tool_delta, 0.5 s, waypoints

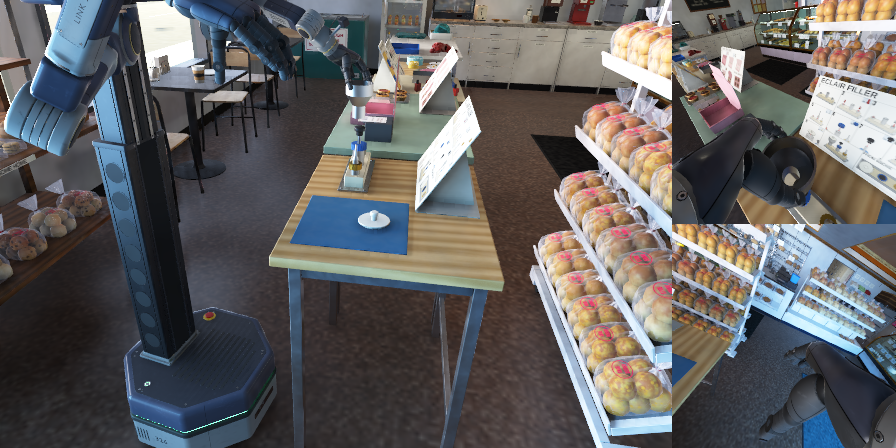R -122 137 722, 23 96 14, 95 -19 -26, 96, tips 15 -12 123, 21 106 124, 4 106 125, -13 107 122, -28 104 102. L 82 322 1535, 38 88 -29, -61 0 -79, 83, tips 15 2 125, 24 -96 125, 6 -96 125, -10 -42 56, -22 -41 51. Base. Camera 1460, 1 48 88, 100 -2 0

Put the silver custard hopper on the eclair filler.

R500500500t500500500 L438425548519500465485t502470500i499516501m500515499r500500500l501501501 B500500500
